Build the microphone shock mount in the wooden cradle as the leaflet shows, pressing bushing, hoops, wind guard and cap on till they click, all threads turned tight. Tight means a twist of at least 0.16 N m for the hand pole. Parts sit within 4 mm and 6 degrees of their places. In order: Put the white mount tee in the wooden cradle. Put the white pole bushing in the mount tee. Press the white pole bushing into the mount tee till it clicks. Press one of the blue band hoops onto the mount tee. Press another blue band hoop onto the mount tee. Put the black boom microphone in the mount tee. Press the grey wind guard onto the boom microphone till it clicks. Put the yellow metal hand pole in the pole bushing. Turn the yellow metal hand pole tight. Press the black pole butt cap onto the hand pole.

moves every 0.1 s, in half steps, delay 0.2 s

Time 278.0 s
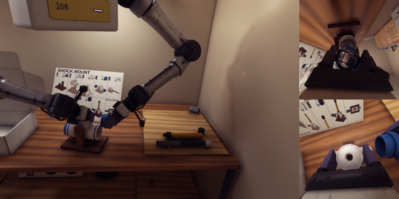C523 R433599426512564576599500485069e350544396 L462606422433572483486466407066e548528470

R500500500500500500490
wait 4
L497518493500502500500
L494536487
L491550480499502502500
L492552483
L493546484500502500500
L494534487
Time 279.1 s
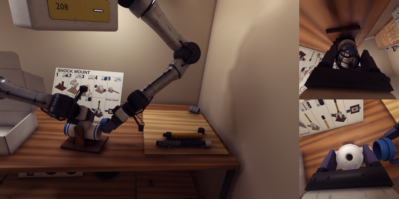C523 R433599426512564576599500485069e350544396 L461612420432572484485466407066e547531465

L494518494
L493506500
L489500503
L486500500
L486500503
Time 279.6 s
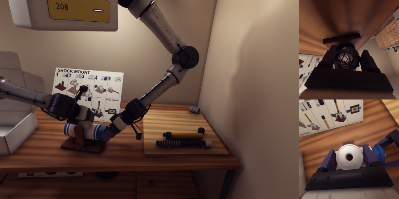C523 R433599426512564576599500485069e350544396 L459619417432572485485466407066e544534458

L487500502
hold
hold
hold
L493500500
